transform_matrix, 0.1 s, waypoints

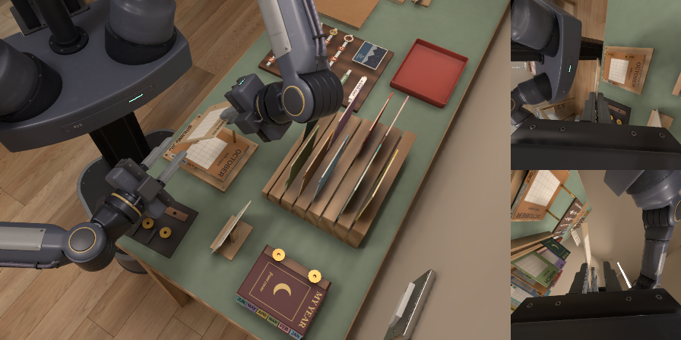R 399 53 1003, -40 91 0, -65 -29 70, 25. L 412 170 1033, -64 -28 -71, 65 29 -70, 2. Base. Camera 827 -42 1654, -41 26 -87, 56 83 -1
right matrix: -0.642 -0.651 -0.404 0.399 -0.284 -0.287 0.915 0.053 -0.712 0.703 -0.001 1.003; gripper: 0.025
left matrix: -0.405 0.651 -0.642 0.412 0.914 0.289 -0.284 0.170 0.000 -0.702 -0.712 1.033; gripper: 0.002
base: 0.000 0.000 0.000

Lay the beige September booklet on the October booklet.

right matrix: -0.648 -0.647 -0.402 0.392 -0.285 -0.283 0.916 0.103 -0.706 0.708 -0.001 0.989
left matrix: -0.406 0.651 -0.641 0.412 0.914 0.291 -0.283 0.171 0.002 -0.701 -0.713 1.033; gripper: 0.000
